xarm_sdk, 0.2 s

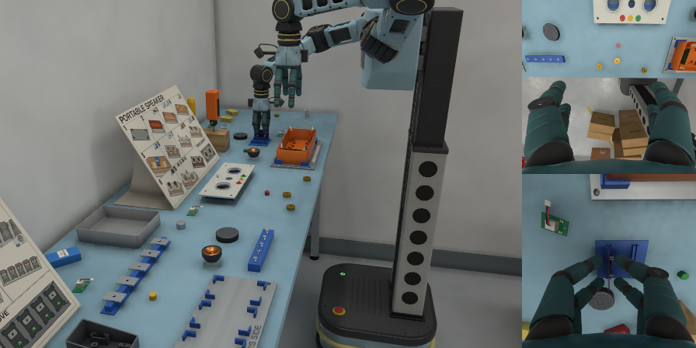R 499 -175 48, 0 0 -100, 0 100 0, 15, tips 19 -15 131, 19 15 131, -19 15 131, -19 -15 131. L 305 361 313, 0 0 -100, 0 -100 0, 112, tips 19 66 131, 19 -66 131, -19 -66 131, -19 66 131. Base. Camera 107 1561 597, 20 -90 -39, -98 -22 -1
right.set_servo_cartesian([499.2, -175.3, 47.7, -179.8, 0.0, -179.8])
right.set_gripper_position(111)
right.move_thumb(18.6, -15.4, 131.3)
right.move_index(18.6, 15.4, 131.3)
right.move_middle(-18.6, 14.9, 131.2)
right.move_ring(-18.6, -14.8, 131.4)
left.set_servo_cartesian([305.0, 361.0, 313.2, 179.9, 0.1, 0.0])
left.set_gripper_position(850)
left.move_thumb(18.6, 66.1, 131.0)
left.move_index(18.6, -66.1, 131.0)
left.move_middle(-18.6, -66.1, 131.0)
left.move_ring(-18.6, 66.1, 131.0)
base.move(0.0, 0.0, 0.0)

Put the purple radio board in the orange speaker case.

right.set_servo_cartesian([499.2, -175.4, 47.9, -179.8, 0.0, -179.8])
right.set_gripper_position(29)
right.move_thumb(18.6, -10.4, 131.3)
right.move_index(18.6, 9.4, 131.3)
right.move_middle(-18.6, 9.9, 131.2)
right.move_ring(-18.6, -8.8, 131.4)
left.set_servo_cartesian([305.0, 361.0, 313.1, 180.0, 0.0, 0.0])
base.move(-0.1, 0.1, 0.0)
